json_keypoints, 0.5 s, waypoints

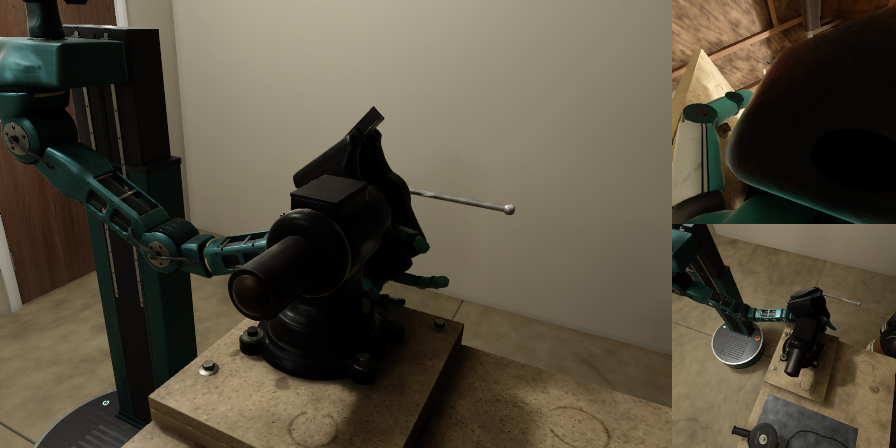R 22 778 1023, 31 90 31, 67 -43 60, 88, tips 0 -48 154, 29 17 152, -66 38 155. Camera 681 960 1372, -83 -41 -38, -46 89 3
{"arm": {"points": [-14.9, 670.3, 985.8, -14.5, 801.9, 990.2, 58.0, 755.0, 1055.3], "thumb": [0.0, -47.6, 154.2], "index": [28.9, 16.7, 151.5], "middle": [-66.1, 38.2, 154.5]}}

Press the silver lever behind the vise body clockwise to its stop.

{"arm": {"points": [-19.8, 669.6, 985.7, -30.2, 806.6, 983.6, 61.3, 749.3, 1062.8], "thumb": [0.0, -69.4, 152.2], "index": [59.1, 34.2, 152.4], "middle": [-53.0, 30.3, 150.0]}}
